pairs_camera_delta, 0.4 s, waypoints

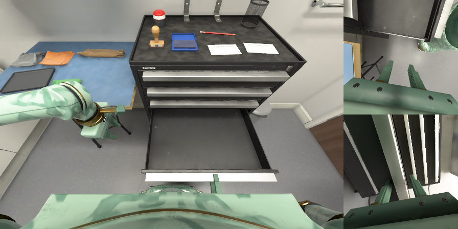R 192 287 523, 2 -85 52, 0 -52 -85, 48. L -223 64 449, 8 47 88, -6 88 -46, 41. Base. Head 0 58. Camera 1232, 0 -53 -85

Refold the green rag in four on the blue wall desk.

R: position x=+20 y=+33 z=-29 rotation rx=-2.1 ry=-2.1 rz=-1.4 grip=+3 | L: position x=+0 y=+0 z=+0 | base forward=+0 left=+0 turn_left=+0.0
